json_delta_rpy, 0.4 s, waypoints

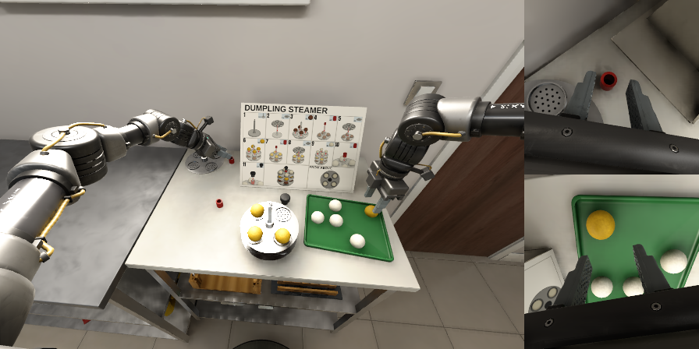R 552 -292 85, 0 0 -100, -99 -14 0, 50. L 773 216 61, 44 -56 -71, -79 -62 0, 38. Base. Camera 132 7 584, 71 7 -70, 9 -100 0

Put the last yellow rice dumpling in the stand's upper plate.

{"right": {"position": {"x": 13.0, "y": -23.9, "z": -22.6}, "rotation": {"roll": -0.2, "pitch": -0.3, "yaw": 0.0}}, "left": {"position": {"x": 0.1, "y": 0.4, "z": -0.1}}, "base": {"forward": 0.1, "left": 0.0, "turn_left": 0.0}}
